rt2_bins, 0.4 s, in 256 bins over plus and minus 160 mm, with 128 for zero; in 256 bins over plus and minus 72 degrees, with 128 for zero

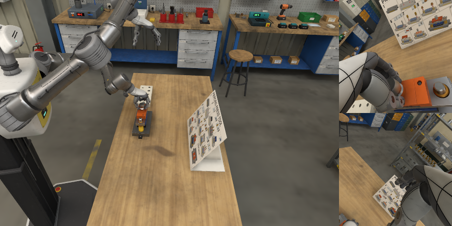R 659 130 573, 0 0 -100, 100 0 0, 104, tips 9 -10 133, 25 112 135, 7 113 135, -11 113 131. L 623 143 148, 0 -1 -100, -99 -12 0, 28, tips 15 -28 135, 26 -71 136, 7 -72 136, -11 -44 71. Base. Camera 495 -1002 1031, 20 75 -63, 97 -24 3

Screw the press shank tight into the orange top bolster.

0 128 128 128 128 128 128 0 128 128 128 128 128 128 128 128 128 128 128 128 128 128 128 129 128 78 232 129 115 124 127 134 126 128 135 126 128 128 126 128 128 128
